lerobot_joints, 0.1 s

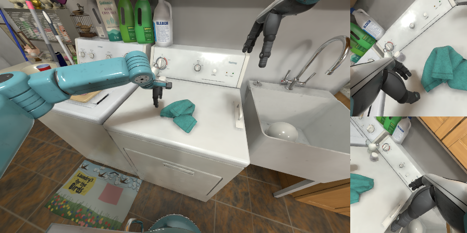R joints 120 40 -75 96 79 -96 54, 534 -192 1238, 0 0 -100, 100 0 0, 96, tips 15 -12 123, 21 106 124, 4 106 125. L joints 97 33 -86 100 56 -79 69, 575 121 1018, 0 0 -100, -100 0 0, 49, tips 15 -15 124, 21 -79 125, 4 -79 126. Torso joints 300. Base. Camera 151 7 1356, 69 6 -72, 8 -100 0
{"right_j1.pos": 119.7, "right_j2.pos": 40.0, "right_j3.pos": -75.0, "right_j4.pos": 95.6, "right_j5.pos": 79.2, "right_j6.pos": -96.4, "right_j7.pos": 53.5, "right_grip.pos": 100, "right_thumb_x.pos": 15.0, "right_thumb_y.pos": -12.0, "right_thumb_z.pos": 123.1, "right_index_x.pos": 21.2, "right_index_y.pos": 105.6, "right_index_z.pos": 124.3, "right_middle_x.pos": 4.0, "right_middle_y.pos": 106.3, "right_middle_z.pos": 125.3, "left_j1.pos": 96.6, "left_j2.pos": 33.0, "left_j3.pos": -86.0, "left_j4.pos": 100.0, "left_j5.pos": 55.7, "left_j6.pos": -79.4, "left_j7.pos": 69.1, "left_grip.pos": 52, "left_thumb_x.pos": 15.1, "left_thumb_y.pos": -14.7, "left_thumb_z.pos": 124.1, "left_index_x.pos": 21.0, "left_index_y.pos": -79.1, "left_index_z.pos": 125.2, "left_middle_x.pos": 4.2, "left_middle_y.pos": -79.2, "left_middle_z.pos": 125.5, "t1.pos": 299.9, "forward.pos": 0.0, "left.pos": 0.0, "turn_left.pos": 0.0}

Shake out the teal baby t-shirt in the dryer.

{"right_j1.pos": 119.8, "right_j2.pos": 40.0, "right_j3.pos": -74.9, "right_j4.pos": 95.5, "right_j5.pos": 79.2, "right_j6.pos": -96.4, "right_j7.pos": 53.5, "right_grip.pos": 100, "right_thumb_x.pos": 15.0, "right_thumb_y.pos": -12.0, "right_thumb_z.pos": 123.1, "right_index_x.pos": 21.2, "right_index_y.pos": 105.6, "right_index_z.pos": 124.3, "right_middle_x.pos": 4.0, "right_middle_y.pos": 106.3, "right_middle_z.pos": 125.3, "left_j1.pos": 94.3, "left_j2.pos": 30.9, "left_j3.pos": -88.1, "left_j4.pos": 97.8, "left_j5.pos": 52.6, "left_j6.pos": -76.8, "left_j7.pos": 70.9, "left_grip.pos": 52, "left_thumb_x.pos": 15.3, "left_thumb_y.pos": -14.7, "left_thumb_z.pos": 124.2, "left_index_x.pos": 21.0, "left_index_y.pos": -79.3, "left_index_z.pos": 125.2, "left_middle_x.pos": 4.3, "left_middle_y.pos": -79.1, "left_middle_z.pos": 125.5, "t1.pos": 299.6, "forward.pos": 0.0, "left.pos": 0.0, "turn_left.pos": 0.0}
